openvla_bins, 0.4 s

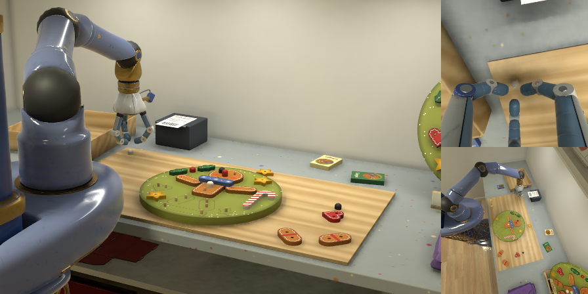R -254 -11 2033, -2 95 30, 42 28 -86, 23, tips 0 -19 133, 17 10 133, -17 10 132. Base. Camera 650, 2 -95 -30

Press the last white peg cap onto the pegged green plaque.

127 149 134 128 128 128 42 128 128 128 128 128 128 128 128 128 128 128 128
